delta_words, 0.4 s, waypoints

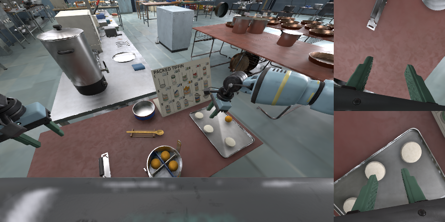R 239 463 396, -17 98 5, -8 -7 99, 41. L -399 342 180, 0 100 0, -77 0 -63, 56. Base. Head 0 49. Camera 588, 0 75 66, 100 0 0

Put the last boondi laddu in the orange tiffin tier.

R right 99 down 13 away 25 ccw 32 L right 0 tipaway 0 E500500
